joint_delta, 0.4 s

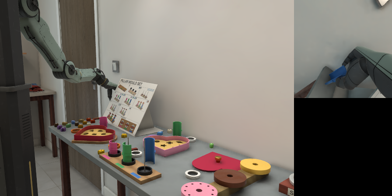R joints 5 37 50 -40 -57 48, 801 -173 899, 3 -22 -97, 72 -67 18, 30, tips 19 22 148, 20 91 150, 8 52 90, -13 49 80. Torso joints 745. Base. Camera -990 -809 1262, 96 23 -17, 23 -97 -1

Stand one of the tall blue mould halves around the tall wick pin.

R500500500500501501493t500505500i500495500m500500500r500500499 B500500500
